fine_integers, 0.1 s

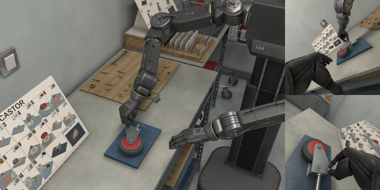R 556 -429 73, 1 0 -100, 94 -35 1, 0, tips 7 32 103, 15 45 104, 5 37 58, -9 35 52, -18 34 48. L 588 -168 116, 12 -27 -96, -41 87 -29, 81, tips 13 10 103, 18 -89 104, 3 -90 105, -11 -90 102, -24 -88 86. Base. Camera 1316 100 938, -68 -41 -61, -52 85 0
55606,-42874,7316,25812,17846,64,0,691,3225,10323,1458,4522,10413,535,3740,5814,-863,3467,5220,-1774,3414,4761,58838,-16779,11650,-6617,29738,-4449,8060,1265,1040,10328,1773,-8906,10425,334,-8955,10524,-1054,-9009,10211,-2366,-8788,8574,0,0,0

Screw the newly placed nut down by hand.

55528,-42858,7127,25843,17835,8,625,1307,2514,10431,1265,5325,10510,534,3732,5813,-876,3479,5136,-1747,3414,4763,58845,-16774,11654,-6619,29738,-4449,8060,1263,1036,10330,1774,-8905,10425,334,-8955,10525,-1055,-9011,10210,-2367,-8788,8574,2,3,3
